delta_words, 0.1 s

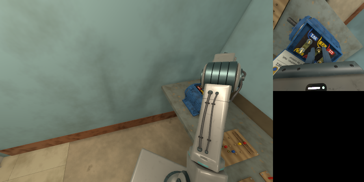R 498 540 531, 0 100 0, -88 0 48, 22. Base. Camera 748, 0 73 69, 100 0 0

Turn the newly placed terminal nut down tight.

R right 0 ccw 24 B500500500
